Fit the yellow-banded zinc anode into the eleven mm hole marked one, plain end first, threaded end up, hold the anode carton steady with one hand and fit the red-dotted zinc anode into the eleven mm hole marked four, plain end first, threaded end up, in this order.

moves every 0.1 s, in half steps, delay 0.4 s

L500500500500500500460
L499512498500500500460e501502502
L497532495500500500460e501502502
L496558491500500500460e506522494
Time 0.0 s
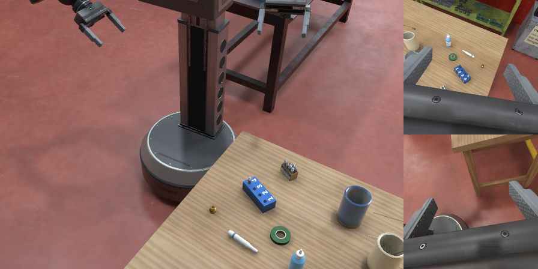C543 R426692578570556456447499415110e343681650 L557648510481544412403508525110e626627592

L497582488500500500460e507546486
L494602484500500500460e509556484
L495610482
L493612483500500500500
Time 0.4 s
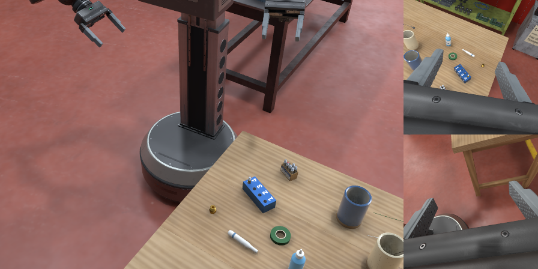C543 R426692578570556456447499415110e343681650 L557652510481544412403508525073e627627592

L493614486
L494610484501498502500
L497610481503496501500
L494608470508492502500
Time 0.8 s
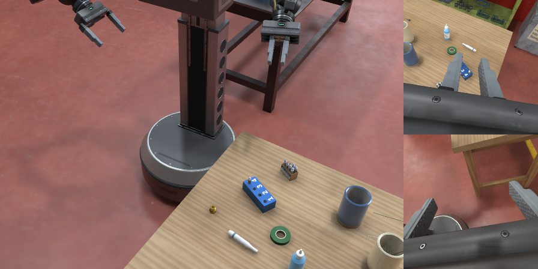C543 R426692578570557456447499415110e343681650 L556672506481544412403508525026e628636590

L492604462516488502500
L485594457522482504500
L485582452526478507500
L485566452526476507500
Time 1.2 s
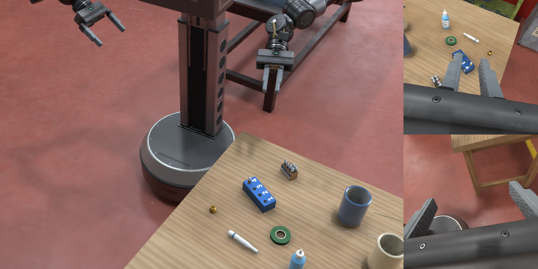C543 R426692578570556456447499415110e343681651 L555695502483545412403507523026e628643587

L488556453528474505500
L487546456528472505500
L487538456529472507500e424532423
L485534457531474506500
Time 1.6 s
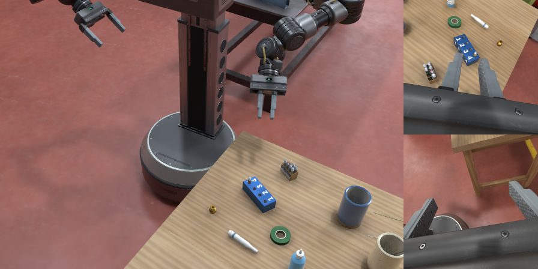C543 R426692578570557456447499415110e343681650 L552713493491557419401501511026e621655573

L487530458529474504500
L486530461529474504500e424504440
L486528461528474505500e424490445
L485528460529474507500e425488449
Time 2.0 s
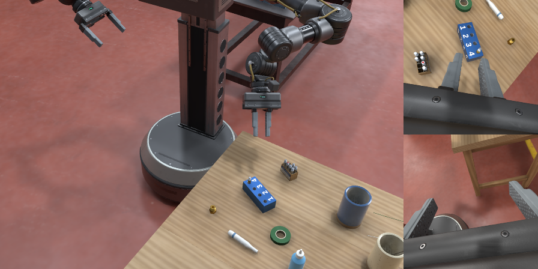C543 R426692578570557456447499415110e343681650 L549722484502572431400496493026e607665557

L486528461528474505500e419486451
L484526462528474505500e413482452
L486524464525476505500e411480456
L487520470521480506500e422482466
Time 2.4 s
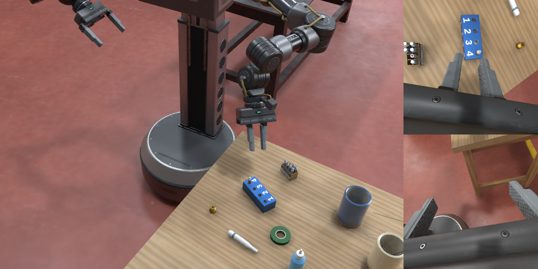C543 R426692578570557456447499415110e343681650 L546728476510585448403496475026e592666545

L492514477515486504500e438486476
L497506488508492502500
L499502496
hold
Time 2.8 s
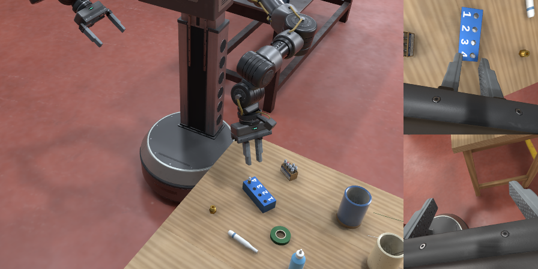C543 R426692578570557456447499415110e343681650 L543734469514593467409499459026e575663536

hold
hold
L500514500497498499494
L499530498495496496500e498508501
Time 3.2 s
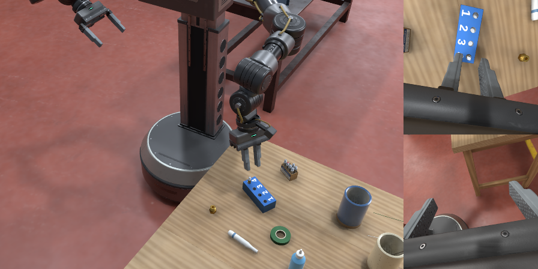C543 R426692578570556456447499415110e343681650 L542735466514595473411500454026e567661533

L499546498492494496500e494510499
L497550499492494496500e497522502
L500548500493496497500e497528502
L500542500e493524500
L502534499
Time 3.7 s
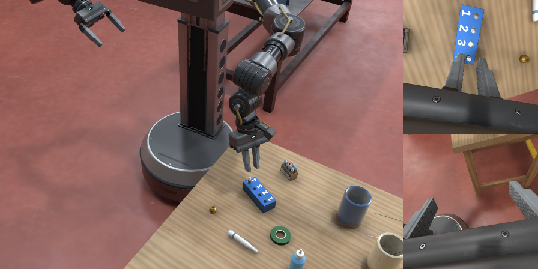C543 R426692578570556456447499415110e343681650 L542738466516594471412500453020e567662533

L500528500
L500516500
hold
hold
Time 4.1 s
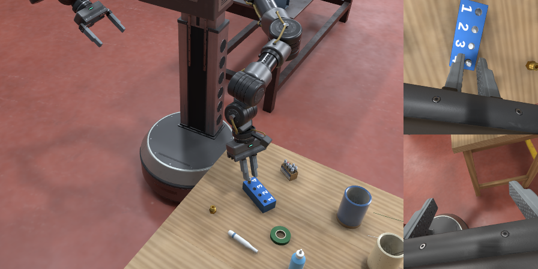C543 R426692578570556456447499415110e343681650 L542747466519593468413500450020e565666534

hold
L501500502500500500496
hold
L500500500500500500496
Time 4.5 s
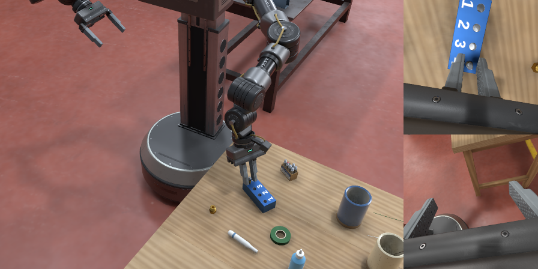C543 R426692578570556456447499415110e343681650 L542751466518593468413500450020e565668534

hold
L498498501500500500497
hold
L500500500500500500497
L500500500
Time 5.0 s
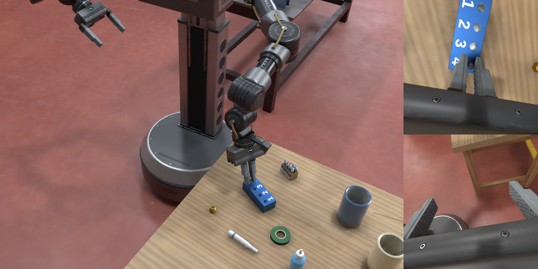C543 R426692578570556456447499415110e343681650 L542751466518593468413500450011e565668534

L500494500
L500482500
L500466500
L500454500
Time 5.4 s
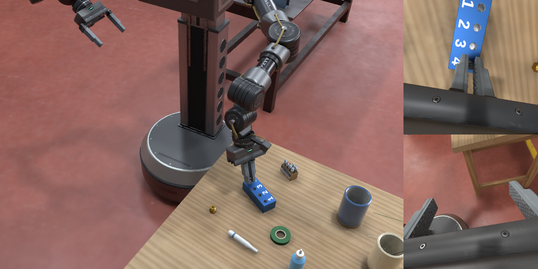C543 R426692578570556456447499415110e343681650 L542751466518593468413500450009e565668534

L508454487
L525464459
L538482438
L543496428
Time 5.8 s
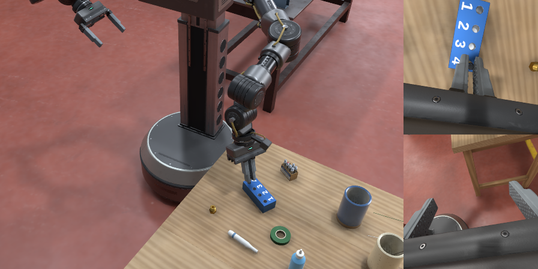C543 R426692578570556456447499415110e343681650 L542748466518593468413500450009e566667534

L539508436
L531518453502500499500
L519516468499500498500
L507504481
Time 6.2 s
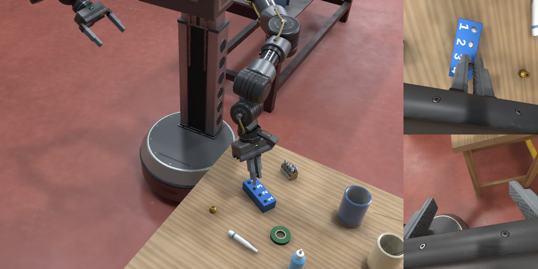C543 R426692578570556456447499415110e343681650 L546741459518593468413500450009e562663532

Re500500500 Le474508501
hold
hold
hold
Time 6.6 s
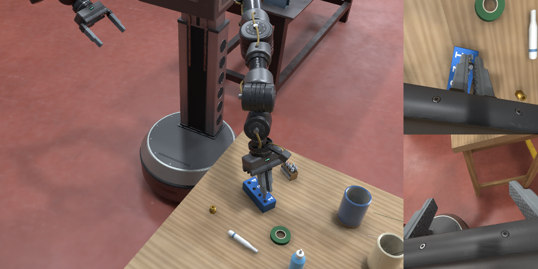C543 R426692578570557456447499415110e343681650 L552744449518593469413500450009e542666530

L497504499497500499500
L499508498
L501510502
L503508501
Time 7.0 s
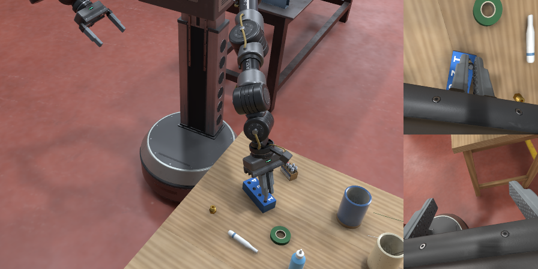C543 R427692578570557456447499415110e343681650 L553743448519593468413500450009e539666530

L500506500
L498506501e496504501
Le500502500
L500502500e503500501
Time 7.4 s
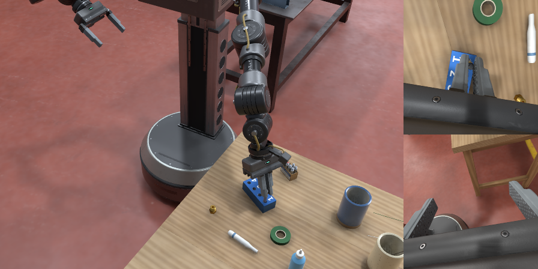C543 R426692578570556456447499415110e343681650 L552745448519593467413500450009e541667530

hold
hold
hold
L500508500
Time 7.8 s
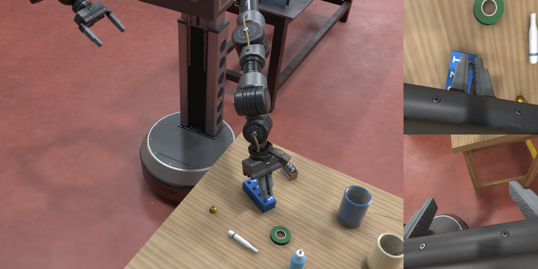C543 R426692578570556456447499415110e343681650 L552746448519592467413500450009e540667531

L500516500
L500522500
L500520500
L500516500
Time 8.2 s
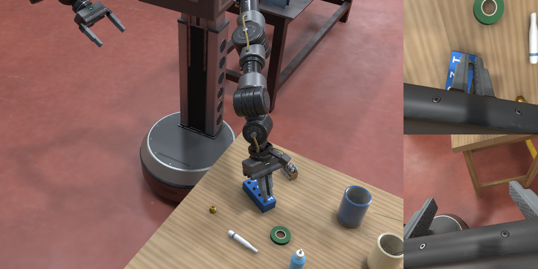C543 R426692578570556456447499415110e343681650 L552746448519592467413500450009e541667531

L500510500
Le504500499
hold
hold
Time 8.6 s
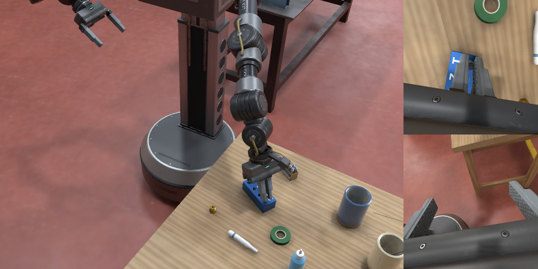C543 R426692578570556456447499415110e343681650 L552750448519592467413500450009e538671531

hold
L500500500500500500537
hold
hold
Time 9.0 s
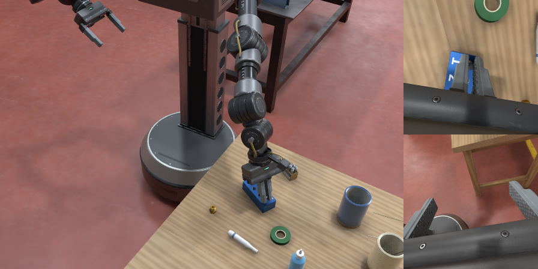C543 R426692578570556456447499415110e343681650 L552751448519592467413500450009e538672531

hold
hold
L500500500
hold
hold
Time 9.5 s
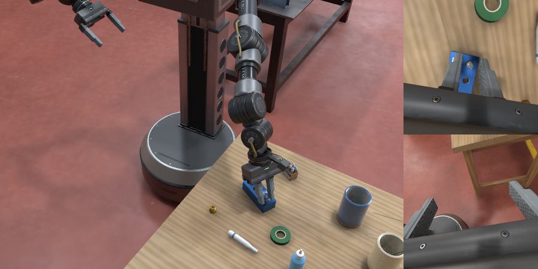C543 R426692578570556456447499415110e343681650 L552751448519592467413500450033e538672531

L500490500e512484497
L500470500e534460494
L508460512e579436493
L518458527496502498500e621436501
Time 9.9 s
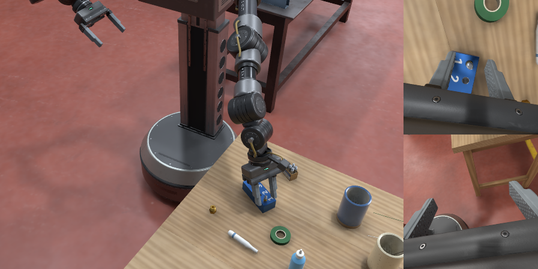C543 R426692578570556456447499415110e343681650 L552751448519592467413500450046e538672531

L526458538493502497500e636452517
L536466553489504495500e643474530
L546484568487504492500
L556494583484504491500
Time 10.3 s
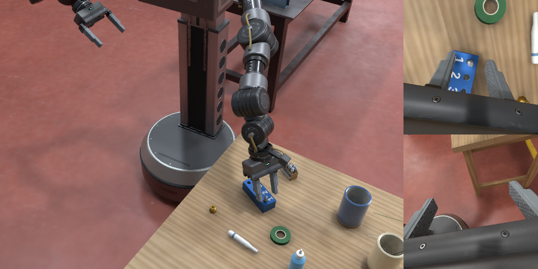C543 R426692578570556456447499415110e343681650 L553746449519592467413500450046e545665530

L558498591483506492500
L560504593483506492500
L556516588484504491500
L546528573487502492500
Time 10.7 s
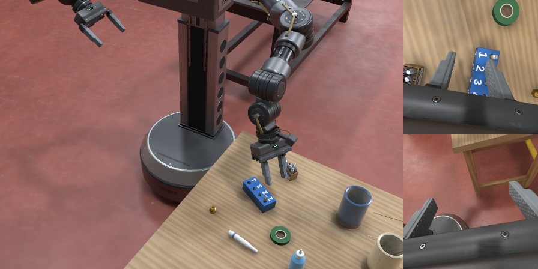C543 R426692578570556456447499415110e343681650 L561741460523588459412500452046e574658535

L531532549492502496500
L519526528496502498500
L509514513
hold
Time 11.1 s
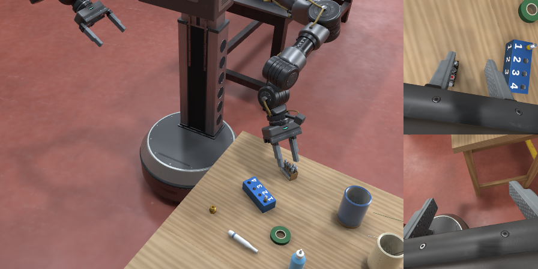C543 R426692578570556456447499415110e343681650 L573742478526581447411500455046e597658548

hold
hold
L500518500500500500496
L500534500
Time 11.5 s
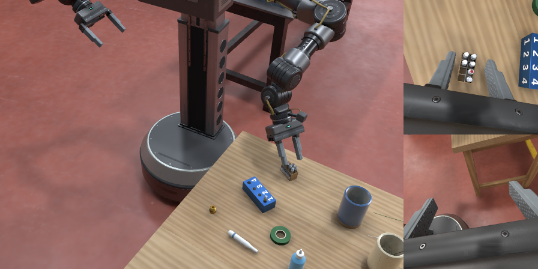C543 R426692578570556456447499415110e343681650 L577746483527579445410500456046e603660553

L501546502
L500546500
L498542501500500500497
L498532501
L501518502
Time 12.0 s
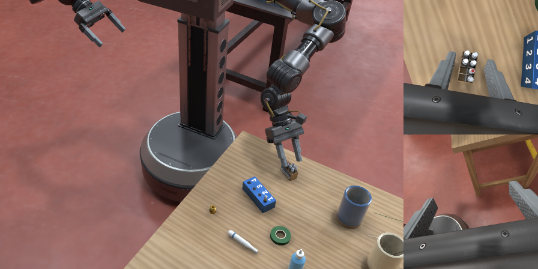C543 R426692578570556456447499415110e343681650 L577749483527579445410500456041e602661552

L500506500
hold
hold
R500500500500500500495 L500500500500500500495
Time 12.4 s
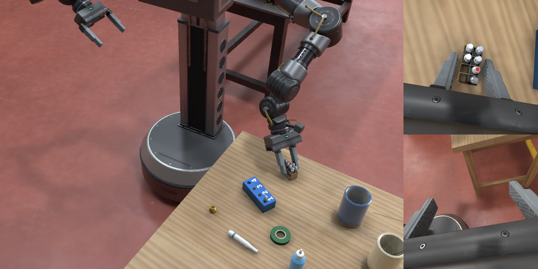C543 R426692578570556456447499415110e343681650 L577757483527579445410500456039e600664551

hold
R500500500500500500495
L498500501500500500495
R500500500500500500495
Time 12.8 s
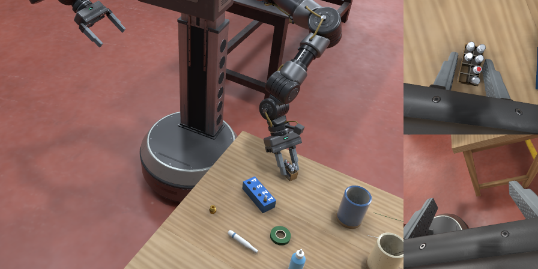C543 R426692578570556456447499415110e343681650 L577758483527579445410500456039e600665551

L500500500500500500495
R500500500500500500495
L500500500
R501498502500500500495
